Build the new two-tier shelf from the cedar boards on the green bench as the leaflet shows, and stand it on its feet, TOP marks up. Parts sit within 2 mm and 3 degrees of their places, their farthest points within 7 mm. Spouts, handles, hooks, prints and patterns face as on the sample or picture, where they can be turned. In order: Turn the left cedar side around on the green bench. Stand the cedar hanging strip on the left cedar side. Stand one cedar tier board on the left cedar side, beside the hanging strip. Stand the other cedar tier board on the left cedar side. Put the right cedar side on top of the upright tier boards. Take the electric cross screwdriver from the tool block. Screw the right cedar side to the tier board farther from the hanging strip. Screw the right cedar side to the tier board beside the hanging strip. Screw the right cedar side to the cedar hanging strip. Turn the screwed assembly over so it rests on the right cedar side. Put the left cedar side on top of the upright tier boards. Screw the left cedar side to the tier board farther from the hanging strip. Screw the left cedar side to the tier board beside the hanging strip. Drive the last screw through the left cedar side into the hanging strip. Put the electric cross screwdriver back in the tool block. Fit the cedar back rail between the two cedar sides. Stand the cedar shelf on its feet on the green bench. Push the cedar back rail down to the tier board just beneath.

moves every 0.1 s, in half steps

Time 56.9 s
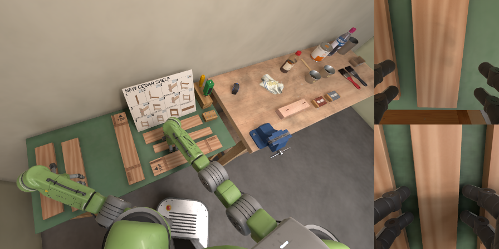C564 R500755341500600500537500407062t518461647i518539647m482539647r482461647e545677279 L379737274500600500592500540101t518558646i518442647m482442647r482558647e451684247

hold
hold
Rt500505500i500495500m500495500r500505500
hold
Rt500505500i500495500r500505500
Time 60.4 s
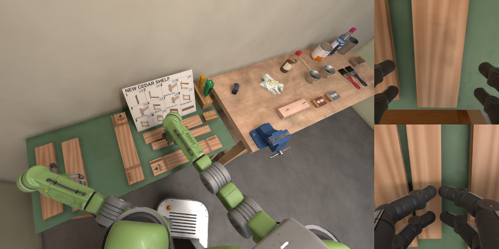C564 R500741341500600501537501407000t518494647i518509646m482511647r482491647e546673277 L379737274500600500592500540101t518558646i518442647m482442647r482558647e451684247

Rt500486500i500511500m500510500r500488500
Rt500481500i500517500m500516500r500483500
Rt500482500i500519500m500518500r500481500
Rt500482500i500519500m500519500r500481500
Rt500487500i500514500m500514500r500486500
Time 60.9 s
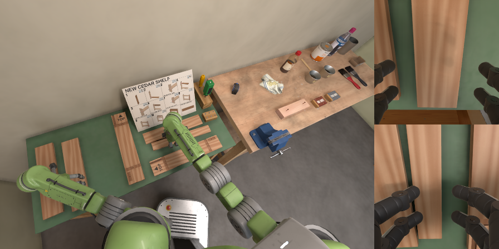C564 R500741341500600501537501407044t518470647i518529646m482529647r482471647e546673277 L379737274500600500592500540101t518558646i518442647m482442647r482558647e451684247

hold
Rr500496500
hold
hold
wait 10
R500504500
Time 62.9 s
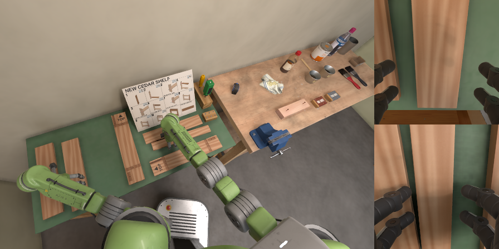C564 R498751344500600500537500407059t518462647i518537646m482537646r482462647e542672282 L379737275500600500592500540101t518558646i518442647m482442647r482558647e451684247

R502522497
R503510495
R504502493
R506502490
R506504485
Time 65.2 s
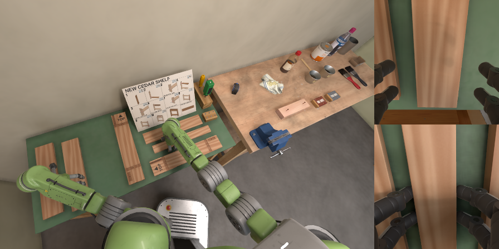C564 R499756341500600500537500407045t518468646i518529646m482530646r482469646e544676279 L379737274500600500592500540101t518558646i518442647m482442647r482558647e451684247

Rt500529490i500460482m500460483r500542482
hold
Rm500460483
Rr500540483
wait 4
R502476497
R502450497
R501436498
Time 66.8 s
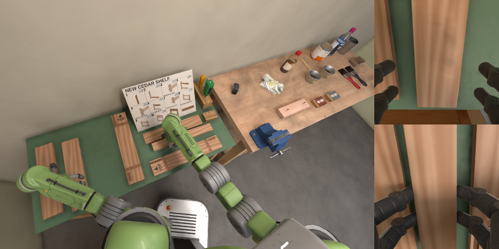C564 R499744340500600500537500407043t518469646i518528646m482530646r482470646e545674278 L379737274500600500591500540101t518558646i518442647m482442647r482558647e451684247

hold
hold
R502496497
hold
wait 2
B496498500
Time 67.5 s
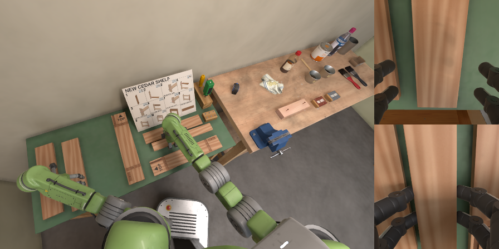C564 R499744341500600500537500407043t518469646i518528646m482530646r482470646e545674278 L379737274500600500592500540101t518558646i518442647m482442647r482558647e451684247

B487491500
B476483500
B471480500
B476484499
B488492499
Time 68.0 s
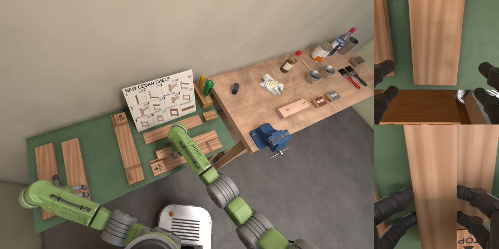C564 R507742327499600501537501407043t518469646i518528646m482530646r482470646e552674266 L387736260500600501592500540101t518558646i518442647m482442647r482558647e458684235

hold
hold
hold
hold
hold
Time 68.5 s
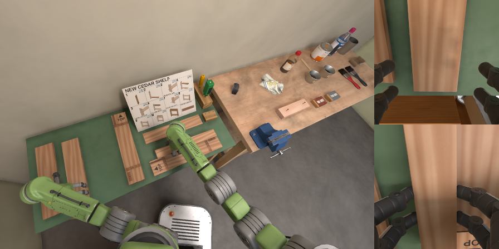C564 R505745330500600500537500407043t518469646i518528646m482530646r482470646e551673266 L385738264501600499592500540101t518558646i518442647m482442647r482558647e457684235

hold
R507494492501500498500
hold
hold
R507492504497508501500
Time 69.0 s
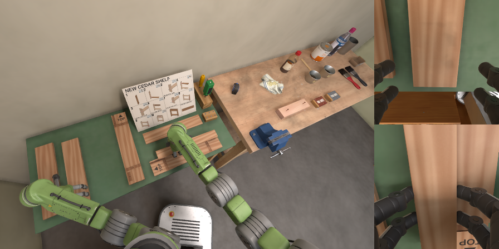C564 R506744329500600500537500407043t518469646i518528646m482530646r482470646e551673266 L386737263500600500592500540101t518558646i518442647m482442647r482558647e457684235

R518482501494516503500
R528470500491524504500
R533466502488530505500
R532466504485534506500
R530470503484534507500
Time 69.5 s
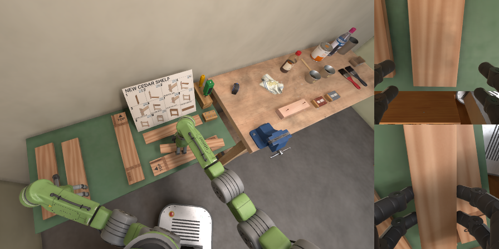C564 R512737330495599491515492401043t518469646i518528646m482530646r482470646e556669269 L386737262500600500592500540101t518558646i518442647m482442647r482558647e458684235

R528470504486532508500
R526474503485532510500e524492514 L501498498
R527476501485534510500e524498514
R526478499483532509500
R523478499485532510500
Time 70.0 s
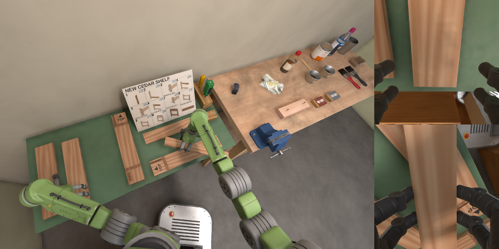C564 R519730331479596480483477404043t518469646i518528646m482530646r482470646e563667272 L386737263500600500592500540101t518558646i518442647m482442647r482558647e458684235

R521484500484532512500e525504509 Le497498501
R519486499484532512500
R516490500483532514500
R514490499483530514500
R514492496483530514500e525510500 Le499498502
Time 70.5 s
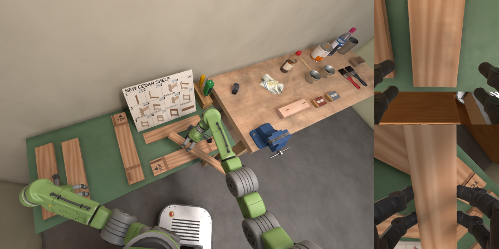C564 R523727331461589475460460417043t518469646i518528646m482530646r482470646e570667273 L386737263500600500592500540101t518558646i518442647m482442647r482558647e457684235

R511492497485530514500e524520498 Le499496502
R511496497484530516500
R508496498484530516500
R506498497482528515500
R505496498483528518500
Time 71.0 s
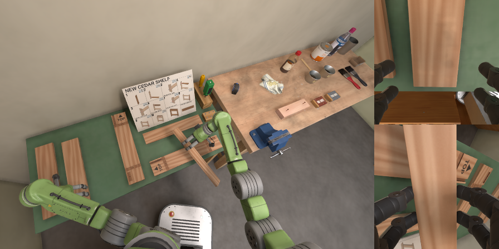C564 R524726331442578476448442438043t518469646i518528646m482530646r482470646e576671271 L386737263500600500592500540101t518558646i518442647m482442647r482558647e458683235

R506498497483528518500
R505498496483528518500
R505498496481528517500
R505498496480528519500
R505498498482528520500
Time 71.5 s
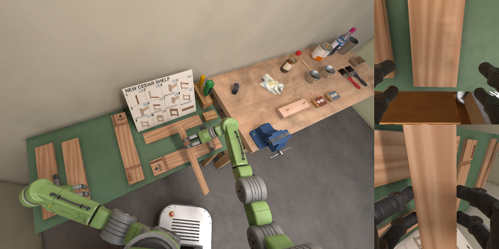C564 R524726331424563482446424463043t518469646i518528646m482530646r482470646e582675267 L386737263500600500592500540101t518558646i518442647m482442647r482558647e457683235

R504498497482526520500
R504498497482526520500
R504498497482526520500
R505494498482526520500
R507494499481526521500
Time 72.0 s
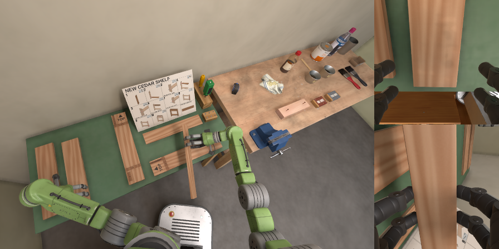C564 R524725332411546494455411489043t518469646i518528646m482530646r482470646e586680261 L386737263500600500592500540101t518558646i518442647m482442647r482558647e457683235

R507494499481526521500
R509494500481524521500
R510492499479524520500
R512492500479524520500
R512492500480524523500
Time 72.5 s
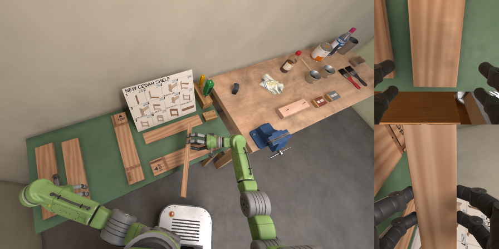C564 R526723333404528508473405514043t518469646i518528646m482530646r482470646e588684254 L386737263500600500592500540101t518558646i518442647m482442647r482558647e457683235

R513492501480524523500
R515490502480524523500
R517490503480524523500
R519492504478522522500
R520490502478522522500
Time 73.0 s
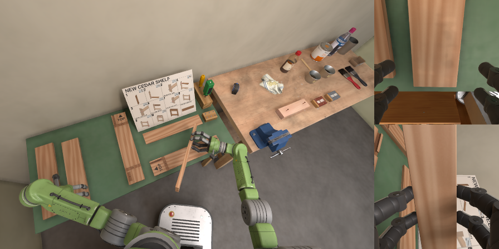C564 R530721334404511526498407536043t518469646i518528646m482530646r482470646e590688246 L386737263500600500592500540101t518558646i518442647m482442647r482558647e457683235

R521490503480522523500
R523492504480522523500
R525492505480522523500
R526494503479522525500
R528492504479522525500
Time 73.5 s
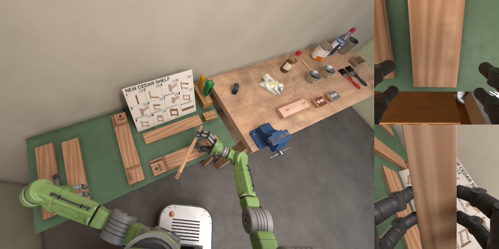C564 R537719337410498544526418550043t518469646i518528646m482530646r482470646e591690238 L386737263500600500592500540101t518558646i518442647m482442647r482558647e457683235

R529492505479520525500
R532494504479520525500
R532494504479520525500
R534494505479520525500
R534496505479520525500
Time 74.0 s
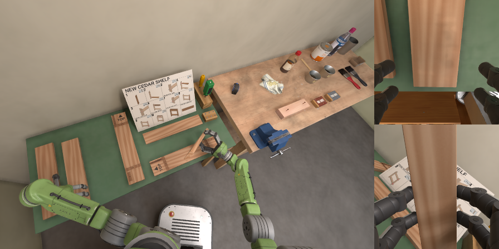C564 R545717339422490561553437557043t518469646i518528646m482530646r482470646e591691231 L386737263500600500592500540101t518558646i518442647m482442647r482558647e457683235

R536498506479520525500
R536498506481518526500e500494484
R537498507481518526500 Le500504500
R539500508480520528500
R539502508480520528500
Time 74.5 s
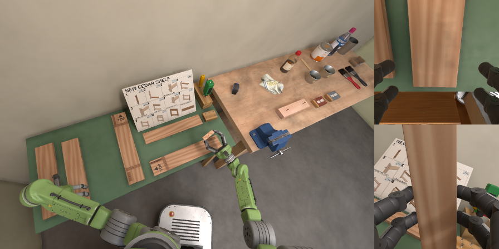C564 R555717342437486576575464555043t518469646i518528646m482530646r482470646e591691226 L386737263500600500592500540101t518558646i518442647m482442647r482558647e457684235

R538498510481518526500
R538500510480518528500
R539500513482518529500
R538504514483516527500
R533516511486514522500e500498504
